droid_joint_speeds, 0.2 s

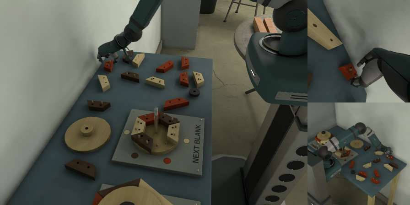R joints 18 64 84 -18 -31, 722 -215 40, 17 -38 -91, 98 12 14, 27, tips 15 17 124, 15 75 126, 6 44 74. Torso joints 759. Base. Camera 365 713 631, 11 -74 -66, -99 -14 -1

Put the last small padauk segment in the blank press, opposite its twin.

[0.00, 0.14, -0.09, -0.06, 0.00, 0.79, 0.000, 0.010, 0.000, 0.000, -0.014, 0.000, 0.000, 0.000, 0.000, 0.000, 0.000, 0.000, 0.00]
